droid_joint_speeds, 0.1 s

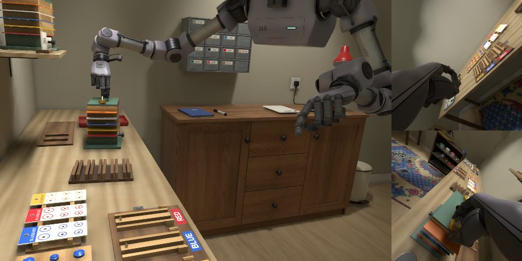R joints 29 47 67 76 -93 -75, 496 -534 191, 1 -1 -100, 46 89 -1, 25, tips 15 26 124, 22 68 126, 5 66 126, -11 40 66, -27 38 60. L joints -15 27 124 2 -48 3, 472 388 221, 43 30 -85, -90 25 -36, 0, tips 32 -78 94, 26 -110 121, 5 -40 64, -11 -38 59, -27 -36 54. Torso joints 613. Base. Camera 1123 659 396, -68 -69 -26, -72 69 5

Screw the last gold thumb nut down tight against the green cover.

[0.17, -0.08, -0.20, -0.12, -0.13, -0.11, 0.78, 0.001, 0.021, 0.000, 0.000, 0.000, 0.000, 0.000, 0.021, -0.006, 0.000, 0.000, 0.000, 0.000, 0.000, 0.000, 0.02, 0.01, -0.01, 0.01, 0.00, 0.00, 1.00, 0.000, 0.000, 0.000, 0.000, 0.000, 0.000, 0.000, 0.000, 0.000, 0.000, 0.000, 0.000, 0.000, 0.000, 0.000, 0.000, 0.000, 0.000, 0.00]
